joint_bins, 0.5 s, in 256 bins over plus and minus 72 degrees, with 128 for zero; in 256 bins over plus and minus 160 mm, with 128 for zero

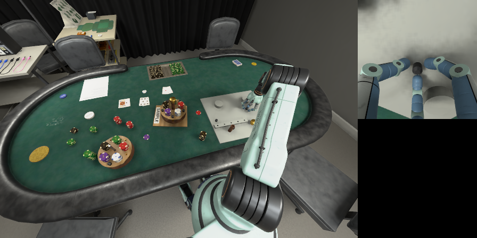R joints 55 58 64 9 53 -55, 332 -535 784, -1 1 -100, 100 -9 -1, 27, tips 0 -22 146, 19 10 147, -19 11 147. Torso joints 241. Base. Camera 39 179 1477, 51 -25 -83, -44 -90 0

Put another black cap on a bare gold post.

128 128 128 128 128 128 25 128 135 128 123 125 128 132 125 128 128 128 128 128
